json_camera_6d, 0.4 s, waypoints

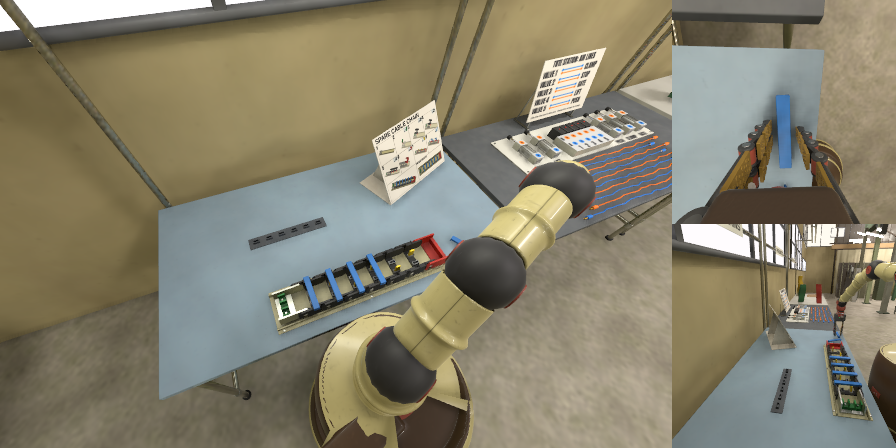R 657 68 1048, 0 59 81, 43 73 -53, 38. Base. Camera 1733, 0 -59 -81
{"arm": {"position": [0.657, 0.068, 1.048], "rotation": [0.904, -0.346, 0.253, 0.429, 0.728, -0.535], "gripper": 0.038}, "base": [0.000, 0.000, 0.000]}

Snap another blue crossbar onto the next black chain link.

{"arm": {"position": [0.658, 0.068, 1.048], "rotation": [0.899, -0.355, 0.256, 0.438, 0.722, -0.536], "gripper": 0.011}, "base": [0.000, 0.000, 0.000]}
